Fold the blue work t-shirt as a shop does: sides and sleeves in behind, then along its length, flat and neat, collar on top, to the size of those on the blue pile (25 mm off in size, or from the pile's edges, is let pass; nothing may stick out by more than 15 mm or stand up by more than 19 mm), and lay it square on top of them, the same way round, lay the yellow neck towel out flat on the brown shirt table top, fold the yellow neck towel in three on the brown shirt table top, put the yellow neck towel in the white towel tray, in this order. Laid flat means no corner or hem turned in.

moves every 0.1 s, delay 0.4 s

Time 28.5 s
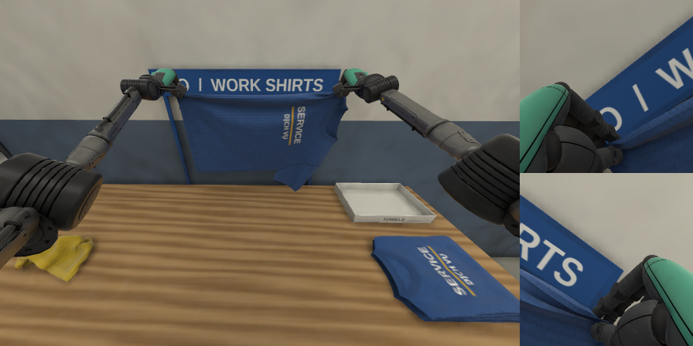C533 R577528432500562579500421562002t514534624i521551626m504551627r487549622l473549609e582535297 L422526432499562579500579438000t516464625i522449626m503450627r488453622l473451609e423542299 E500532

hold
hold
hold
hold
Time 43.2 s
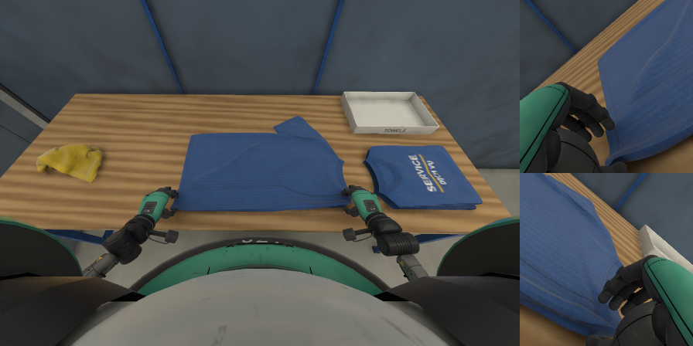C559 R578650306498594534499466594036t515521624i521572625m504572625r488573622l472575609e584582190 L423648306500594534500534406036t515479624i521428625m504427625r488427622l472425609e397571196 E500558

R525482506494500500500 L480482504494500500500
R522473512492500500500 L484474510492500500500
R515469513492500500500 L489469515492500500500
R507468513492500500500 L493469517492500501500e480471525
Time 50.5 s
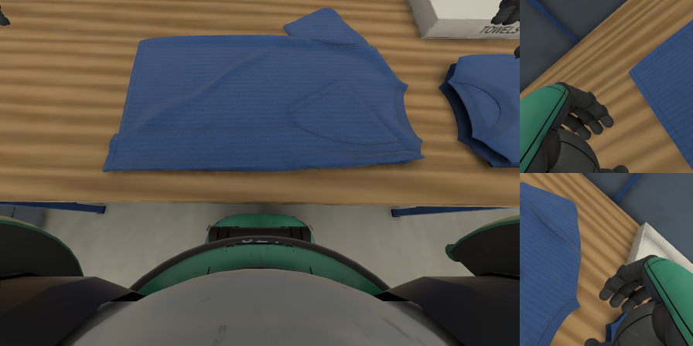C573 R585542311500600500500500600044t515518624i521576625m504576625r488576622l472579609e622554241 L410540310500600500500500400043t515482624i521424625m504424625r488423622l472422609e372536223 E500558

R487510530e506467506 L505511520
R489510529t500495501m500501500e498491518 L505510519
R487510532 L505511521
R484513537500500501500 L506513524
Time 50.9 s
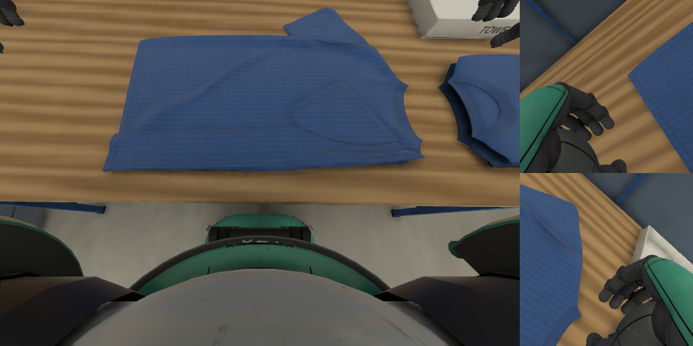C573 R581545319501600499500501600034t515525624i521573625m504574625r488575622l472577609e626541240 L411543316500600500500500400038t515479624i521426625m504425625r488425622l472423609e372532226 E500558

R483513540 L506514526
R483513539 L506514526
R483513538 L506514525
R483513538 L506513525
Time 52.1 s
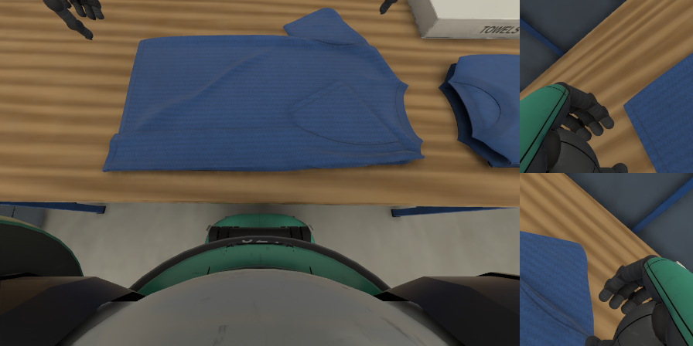C573 R561561365500600499499501600040t515520625i521575625m504574625r488575622l472577609e601550279 L419560347500600499500499400040t515481624i521426625m504425625r488425622l472423609e377512250 E500558

R486512535e476487518 L506512523
R488511532 L505511521
R490508525 L504507516
R493507518 L503506511
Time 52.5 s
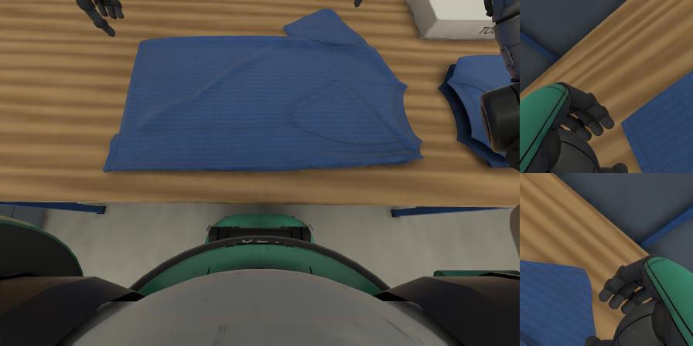C573 R554567382501600499499501600040t515520625i521575625m504574625r488575622l472577609e589548289 L422566358500600499500499400040t515481624i521426625m504425625r488425622l472423609e382509260 E500558

R497504510 L502503506
hold
hold
hold
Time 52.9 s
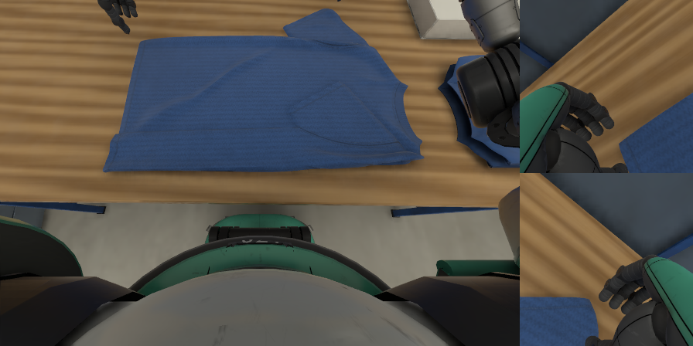C573 R549571394500600499499501600040t515520625i521575625m504574625r488575622l472577609e579543294 L424570366500600499500499400040t515481624i521426625m504425625r488425622l472423609e386508267 E500558

hold
R500502501 L499502500
R500505501 L499505500
R499509502 L500509500
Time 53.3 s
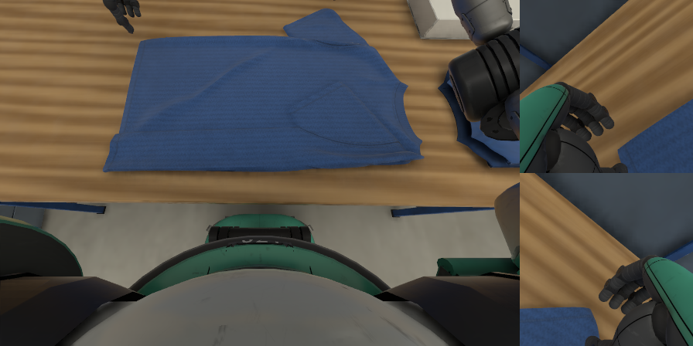C573 R548572396500600500499500600040t515520625i521575625m504574625r488575622l472577609e578543295 L424571368500600500500500400040t515481624i521426625m504425625r488425622l472423609e387508268 E500558

R499512503 L500511500
R500515504 L500513500
R500516504 L500515500
R500516504 L500515500
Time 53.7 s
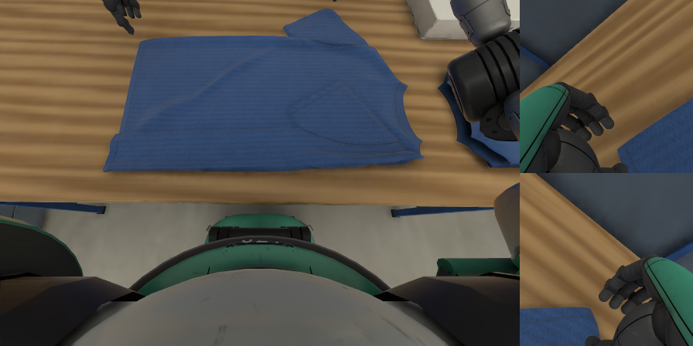C573 R548574396500600500499500600040t515520625i521575625m504574625r488575622l472577609e578544295 L424572368500600500500500400040t515481624i521426625m504425625r488425622l472423609e387508268 E500558

R499516504 L500515500
R500515503 L500514500
R500513503e500499501 L500512500
R500510502e501497501 L500509500
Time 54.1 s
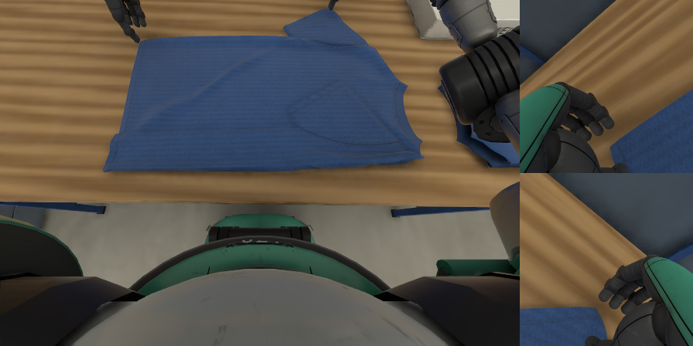C573 R548580398500600500499500600040t515520625i521575625m504574625r488575622l472577609e576545295 L424578368500600500500500400040t515481624i521426625m504425625r488425622l472423609e387510269 E500558

R500506502e500498501 L500507500
R500505501500501500500
L500504500
hold
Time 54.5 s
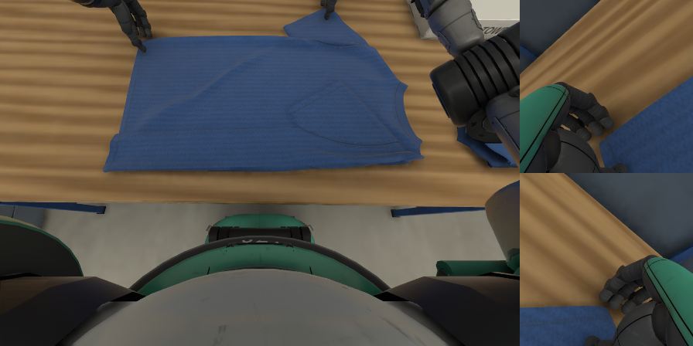C573 R548586399500600500499500600040t515519625i521575625m504574625r488575622l472577609e575545295 L424584368500600500500500400040t515481624i521426625m504425625r488425622l472423609e388511270 E500558

hold
R500505500t500504500i500498500m500497500r500497500l500498500 L500504499t501498501i500503500m500503500r500503500l500504500
R500505499t500506500i500496500m500495500r500495500l500496500 Lt501496500i500505500m500505500r500505500l500506500
R501505498i500496500m500495500r500495500l500496500 L499504498t501496500i500505500m500505500r500505500l500506500
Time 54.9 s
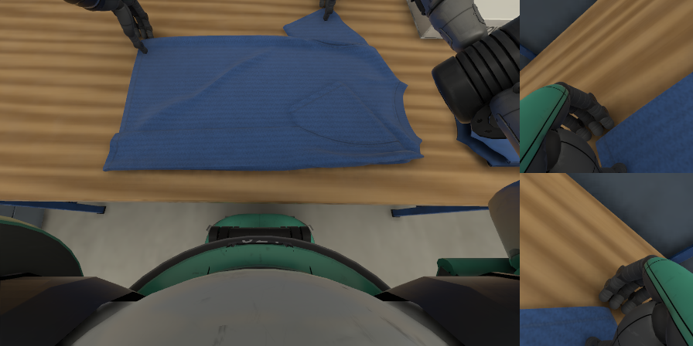C573 R548586400500600500500500600041t515519624i521575625m504574625r488575622l472577609e575544296 L424584368501600500500500400040t514480624i521426625m504425625r488425622l472423609e388511271 E500558

R501505499t501505500i500496500m500495500r500495500l500495500 Lt501495500i500505500m500505500r500505500l501505500
R501505500t501505500i500496500m500495500r500495500l500495500 L500504499i500505500m500505500r500505500l501505500
R501505500t501505500i500496500m500495500r500495500l500495500 L500504499i500505500m500505500r500505500l500505500
R501505499t501506500i500496500m500494500r500495500l500495500 L499504499t501496500i500505500m500505500r500505500l500505500
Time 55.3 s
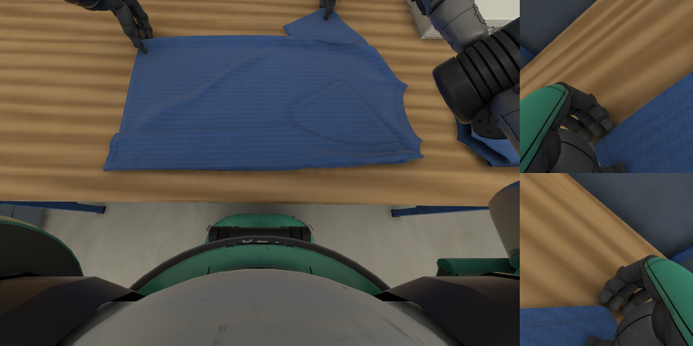C573 R548586399500600499500501600034t514522625i521571625m504570626r488570622l472574609e576545296 L424584368500600500500500400033t514478624i521430625m504430625r488429622l472429609e387511271 E500558

R500505499t501506500i500496500m500494500r500495500l500494500 L499505499t501495500i500505500m500505500r500505500l500505500
R500506499t500507499i500496500m500494499r500495500l501494500 L500505499i500505500m500505500r500505500l500505500
R500506499t500507499i500496500m500494499r500495500l501494500 L500505499t501495500i500505500m500505500r500506500l500505500
Rt500507500i500496500m500495500r500495500l500494500 L499505499t501495500i500505500m500505500r500506500l500505500
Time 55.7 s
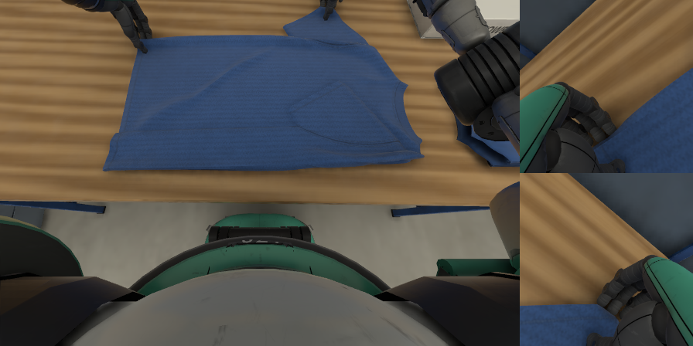C573 R548586399500600500500500600026t515524625i521567625m504564626r488565622l472568609e577545295 L424584367500600500500500400024t514475624i521436625m504436625r488435622l472435609e387511270 E500558

R501505500i500496500m500496500r500495500l500494500 L499505499t501494500i500505500m500505500r500506500l500505500
R501505499t501500500i500495500m500496500r500495500l500494500 L499505499t501494500i500506500m500505500r500506500l500505500
R501506499i500495500m500495500r500494500l500494500 L499505499t501493500i500506500m500506500r500506500l500505500
R501506499i500495500m500495500r500494500l500494500 L499505499t501493500i500506500m500506500r500506500l500505500
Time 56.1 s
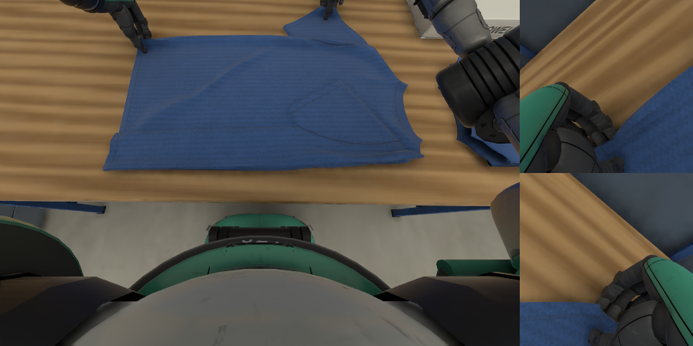C573 R547586398500600500500500600015t514529624i521562625m504557625r488558622l473560610e577546295 L424584366500600500500500400015t514472625i521442626m504442626r488442622l472441609e387511270 E500558

Ri500495500m500495500r500494500l500494500 L499505499t501498500i500506499m500506500r500506500l500505500
Ri500495500m500495500r500495500 Lt501495499i500503499m500501499l500504500
R500505500i500495500 Lt502479493i499511496m500505497
Ri500494499 Lt505464484i498519491m501508495
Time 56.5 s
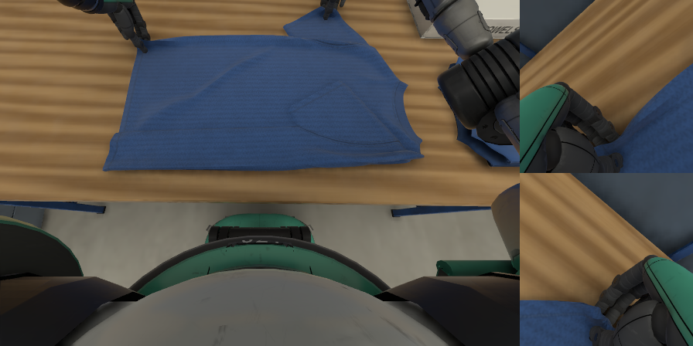C573 R548586397500600500500500600008t515531624i521556625m504551625r488552622l472553610e578546294 L424584366500600500500500400004t514468625i521448626m504448626r487449622l472447609e386511269 E500558

Rt500501500i500496499 Lt507456475i497524487m501512493
Rt502517495i499491496m501495497
Rt504532487i498484492m501491495
Rt506541479i498479488m501488493 Lt506457476
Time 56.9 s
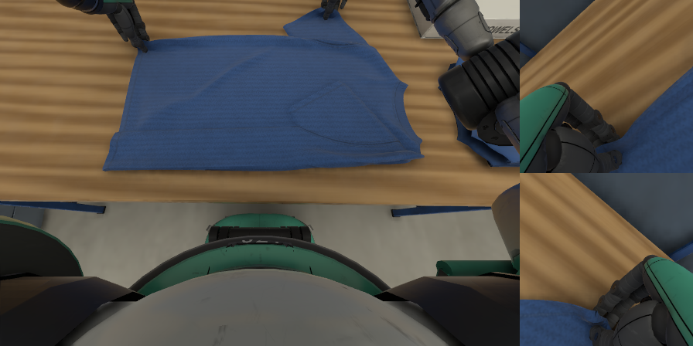C573 R548586397500600500500500600003t515531624i521551626m504547626r488547622l472549610e579546294 L424584365500600500500500400000t514465625i521451625m504450625r487453622l472451609e386511269 E500558

hold
Ri497478488 Li497525487m499513493
Rt506538479
Ri497476488
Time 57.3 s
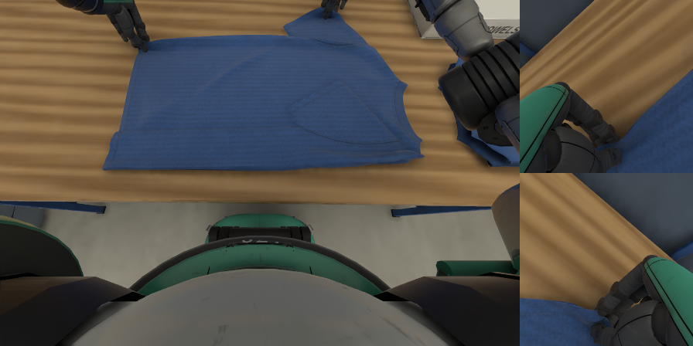C573 R548586397500600500500500600000t515536623i521549625m505547625r488547622l472549610e579546294 L424584365500600500500500400000t515464624i521450626m506450625r487453622l472451609e386511269 E500558

Rt506538479
Rt506539479
Rt506540478i496476487 Lt506457476
hold
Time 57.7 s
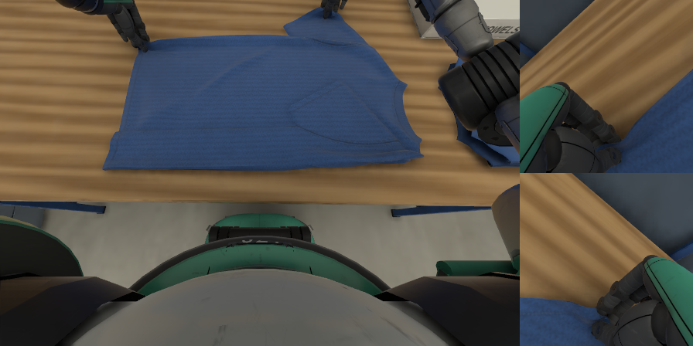C573 R547586397500600500500500600000t515536623i521549625m504547625r488547622l472549610e579546294 L424584365500600500500500400000t515464624i521450626m503451625r487453622l472451609e386511269 E500558

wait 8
R501499499 L500503500
R501493496 L500501499
R500484493 L500497498i497526486
R500476489 L500494497
R500472486 L500491496t506458476
R501471484 L500490495
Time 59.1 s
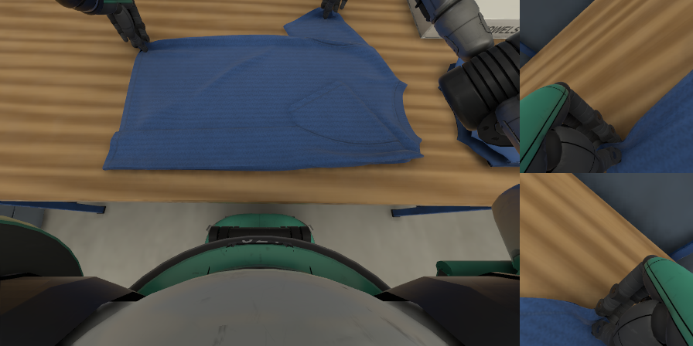C573 R548586396500600500500500600000t515537623i522549625m504547626r488547622l472549610e580546293 L424584365500600500500500400000t515463624i521450626m503452624r487453622l472451609e386511268 E500558

R500472483 L500490495
R500473482 L500491495
R500474481 L500492495
R500475480 L500492494
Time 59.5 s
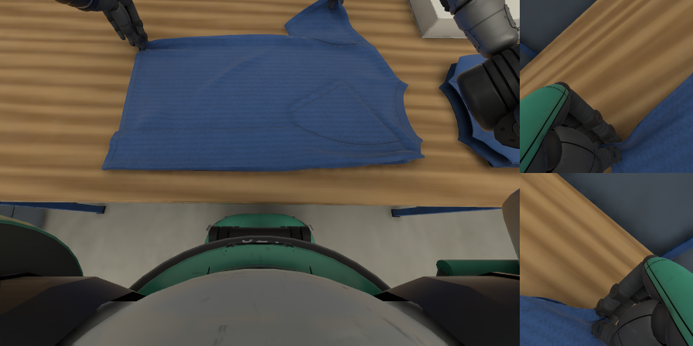C573 R548576391500600500500500600000t515537623i522549625m504547626r488547622l472549610e586544291 L424581363500600500500500400000t515462624i521449626m503453624r487453622l472451609e385510266 E500558

R500475478 L500492493
R500474476 L500493493
R500473475 L500493492
R500474474 L500493492
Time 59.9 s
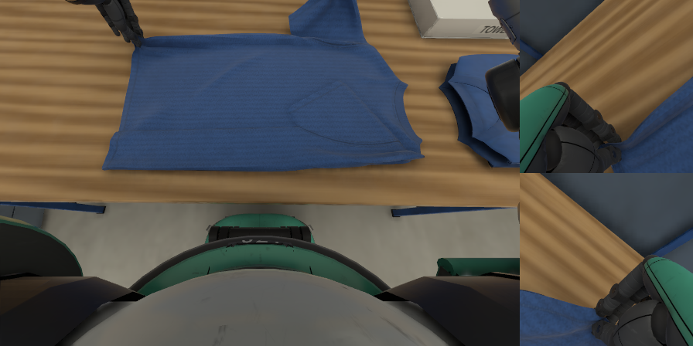C573 R548564383500600500500500600000t515537623i522549625m504547626r488547622l472549610e591541289 L424578361500600500500500400000t515462624i521449626m503453624r487453622l472451609e383510263 E500558

R500476473e509497494 L500494491
R500479472 L500494491
R500483472 L500495491
R501487471 L500497491
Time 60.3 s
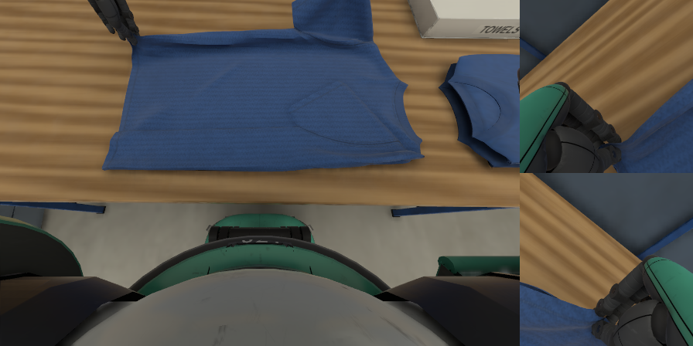C573 R548553373500600500500500600000t515537623i522549625m504547626r488547622l472549610e597538286 L424575358500600500500500400000t515462624i521449626m503453624r487453622l472451609e382510260 E500558

R501492471 L501498491
R500497470 L501499490
R500501469 L500499489
R500503469 L499500489
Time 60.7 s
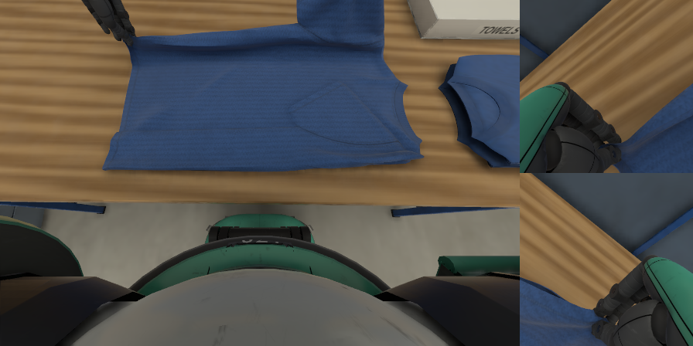C573 R548545361500600500500500600000t515537623i522549625m504547626r488547622l472549610e601538283 L424573355500600500500500400000t515462624i521449626m503453624r487453622l472451609e380510257 E500558

R500505470 L500500490
R500506473499499500500 L500500491
R500507479 L501500493
R500506485 L500500495
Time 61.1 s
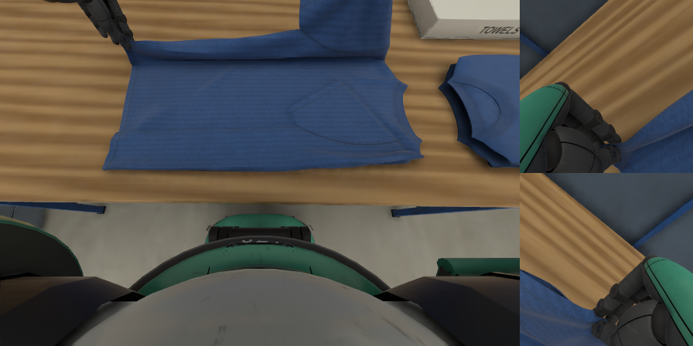C573 R548544348500600500500500600000t515537623i522549625m504547626r488547622l472549610e607538277 L424572350500600500500500400000t515462624i521449626m503453624r487453622l472451609e378511254 E500558

R500503492 L500500497
hold
hold
hold
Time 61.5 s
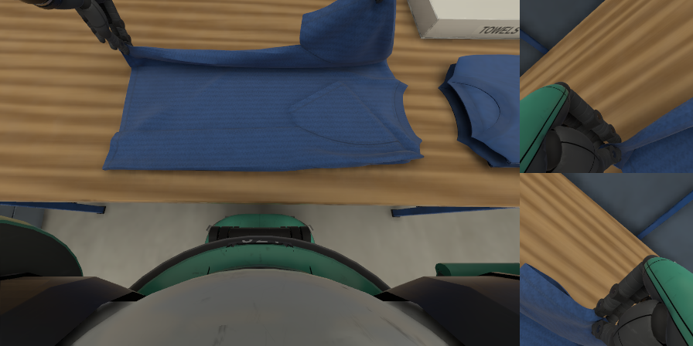C573 R548546338500600500499500600000t515537623i522549625m504547626r488547622l472549610e612539272 L424572347500600500500500400000t515462624i521449626m503453624r487453622l472451609e377513251 E500558

hold
hold
hold
hold
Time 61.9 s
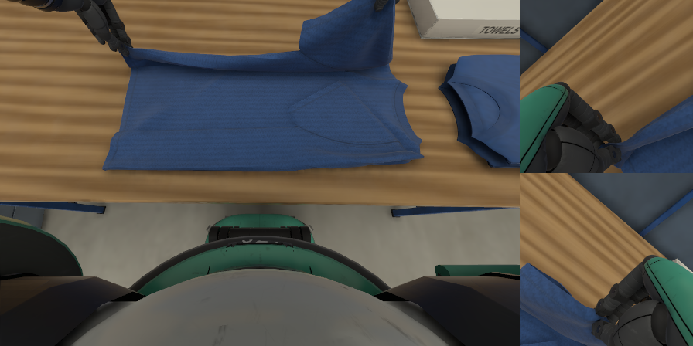C573 R548547337499600500499500600000t515537623i522549625m504547626r488547622l472549610e612539272 L424572346500600500500500400000t515462624i521449626m503453624r487453622l472451609e377513251 E500558

hold
R501500500
R502500500 L501499500 B500501500
R503500500 L503499501 B499502500
R503499501 L503500501 B499504500
R504499501 L504500501 B498505500
R505499502 L505500502 B498506500
R506500502 L506500502 B497506500
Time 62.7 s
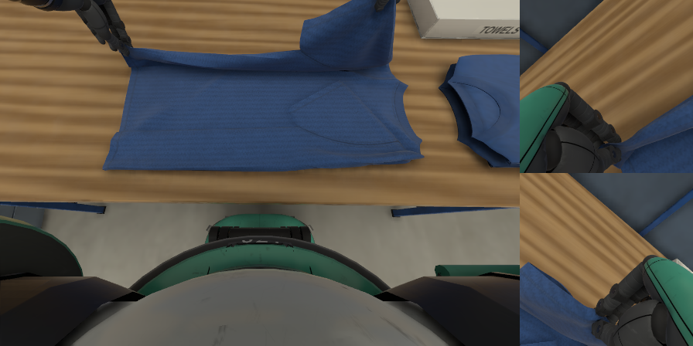C573 R549547337499600500499500600000t515537623i522549625m504547626r488547622l472549610e612539271 L425572347500600500500500400000t515462624i521449626m503453624r487453622l472451609e377512251 E500558

R508500502 L508499502 B497507500
R509500502e501503497 L509500503 B497508500
R509499503e502502497 L509500503 B497510500
R509500504 L509500503 B497511500
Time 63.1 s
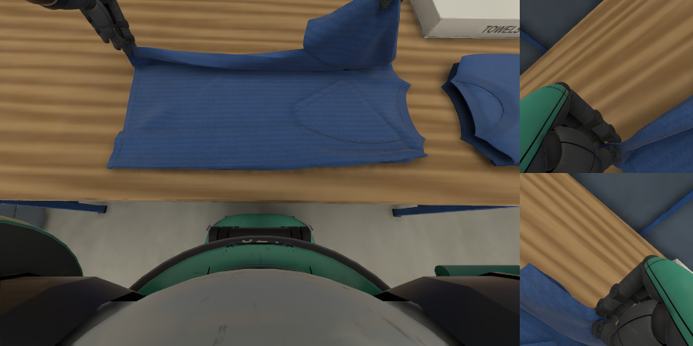C573 R551547338499600499499501600000t515537623i522549625m504547626r488547622l472549610e613539270 L427572347500600500500500400000t515462624i521449626m503453624r487453622l472451609e378511253 E500558

R510500504 L510500504 B496511500
R512499504 L512499504 B496512500
R514499504 L513499504 B495513500
R514499504 L513499505 B495514500
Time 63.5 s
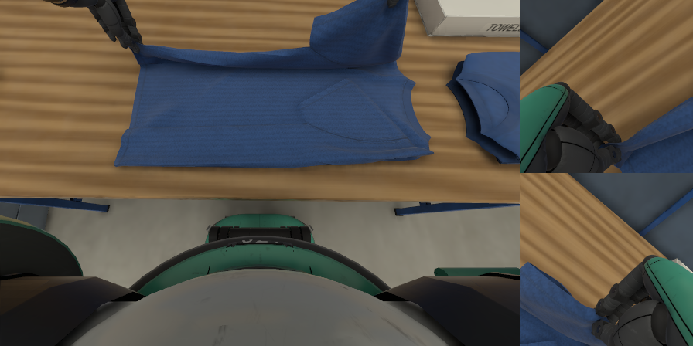C573 R555547339499600499499501600000t515537623i522549625m504547626r488547622l472549610e614539269 L431572349500600500500500400000t515462624i521449626m503453624r487453622l472451609e380509256 E500558

R513499505 L513500505 B495514500
R514499505 L514499505 B495514500
R515500505 L515500505 B495515500
R516500505 L516500505 B494516500
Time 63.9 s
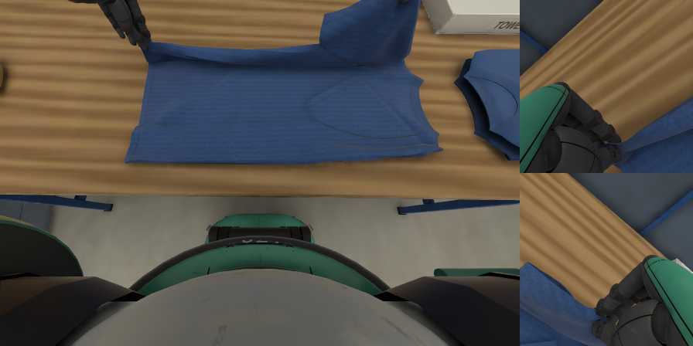C573 R560547341499600499499501600000t515537623i522549625m504547626r488547622l472549610e616539266 L436572351500600500500500400000t515462624i521449626m503453624r487453622l472451609e383507261 E500558

R515499505 L515499505 B494516500
R515499505 L515499505 B494516501
R516500505 L516499506 B494516501
R516500506 L517500506 B494516500
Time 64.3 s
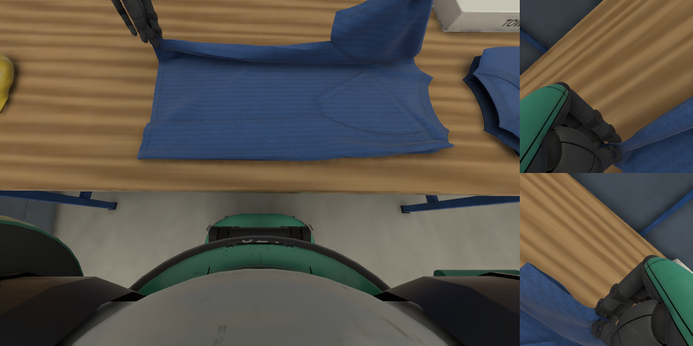C573 R567547343499600499499501600000t515537623i522549625m504547626r488547622l472549610e618538263 L443572353500600500500500400000t515462624i521449626m503453624r487453622l472451609e386504266 E500558

R516499506 L516500506 B495516500
R516499505 L516499506 B495516500
R515500506 L515500506e510500511 B494516500
R515500505 L515500505e509501510 B494516500
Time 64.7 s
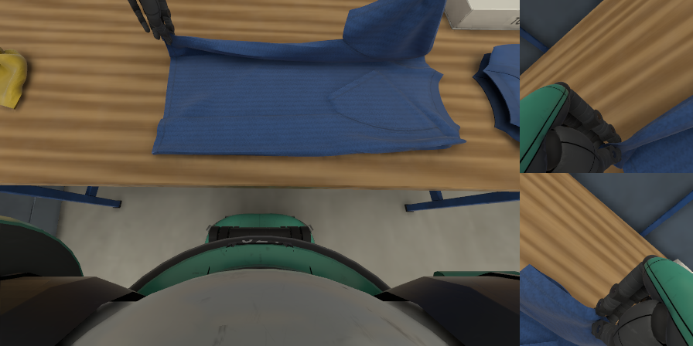C573 R574547346499600499499501600000t515537623i522549625m504547626r488547622l472549610e620537261 L450572355500600500500500400000t515462624i521449626m503453624r487453622l472451609e391502271 E500558

R516499504 L515499504 B494516500
R515499505 L515500505 B495516500
R514500506 L514500506 B495515500
R514500505 L514499505 B495514500
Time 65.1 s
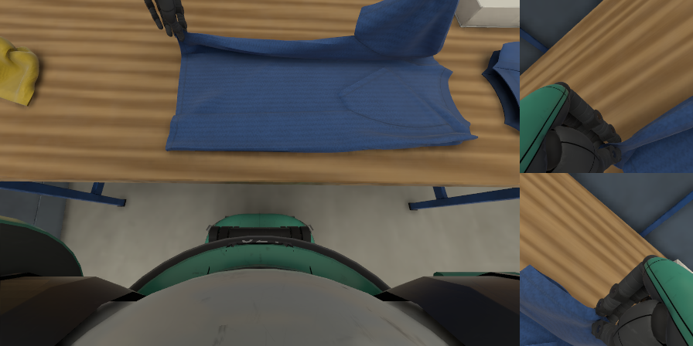C573 R580547348499600499499501600000t515537623i522549625m504547626r488547622l472549610e620537259 L457572358500600500500500400000t515462624i521449626m503453624r487453622l472451609e396502276 E500558

R514500504 L513499504 B495513500
R513499504 L513499503 B495513500
R512499504 L512500504 B495513500
R511499504 L511500505 B496512500
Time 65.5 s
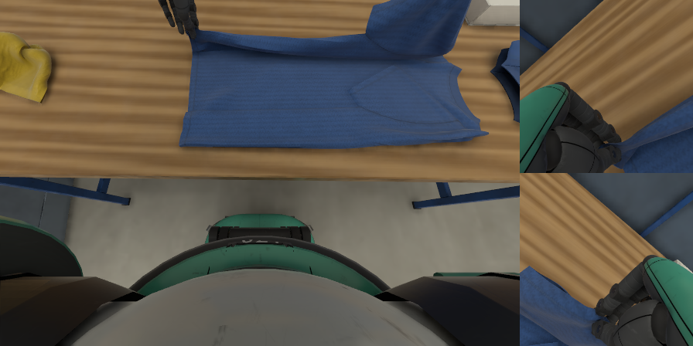C573 R587547350499600499499501600000t515537623i522549625m504547626r488547622l472549610e621536258 L463572360500600500500500400000t515462624i521449626m503453624r487453622l472451609e401501280 E500558

R510499503 L510499504 B497511500
R510500504 L509499504 B497510500
R509500503 L509500503 B497509500
R508499502 L508499502 B497507500
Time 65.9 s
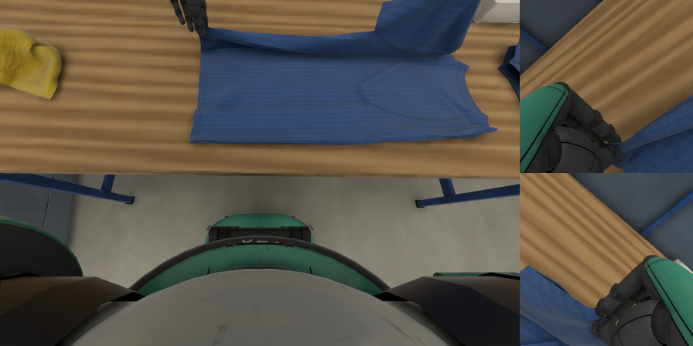C573 R592547352499600499499501600000t515537623i522549625m504547626r488547622l472549610e621536258 L468572362500600500500500400000t515462624i521449626m503453624r487453622l472451609e405500283 E500558

R507499502 L507499502 B497507500
R506500502 L506500502 B498506500
R504500501 L504500501e502504503 B498505500
R503499501 L503500501e502504503 B499503500
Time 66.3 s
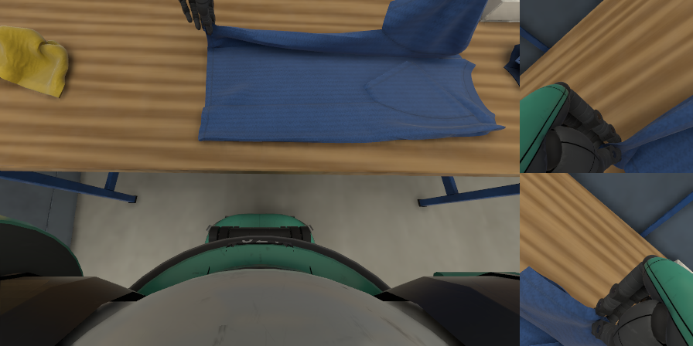C573 R596547354499600499499501600000t515537623i522549625m504547626r488547622l472549610e621536258 L472572363500600500500500400000t515462624i521449626m503453624r487453622l472451609e409500285 E500558

R503500501 L503500501e501503502 B499503500
Le499504501
R501500500
hold
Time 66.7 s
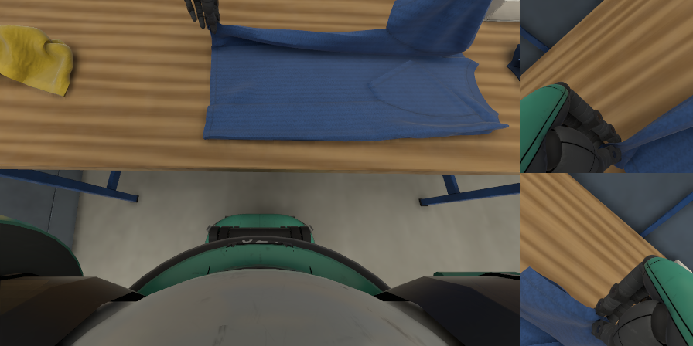C573 R598547354499600499499501600000t515537623i522549625m504547626r488547622l472549610e621536258 L474572364500600500500500400000t515462624i521449626m503453624r487453622l472451609e410501286 E500558

hold
hold
hold
hold
